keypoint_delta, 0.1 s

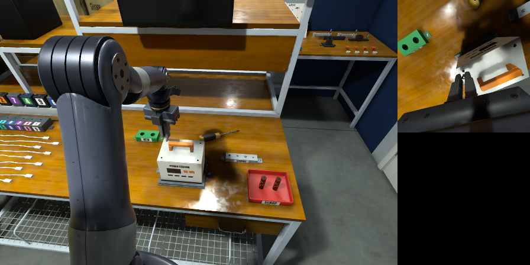R -136 537 570, 0 100 -2, 95 -1 -31, 8. Base. Camera 710, -2 68 73, 100 3 0

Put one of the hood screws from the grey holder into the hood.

R501512501508499497493499502 B500500500
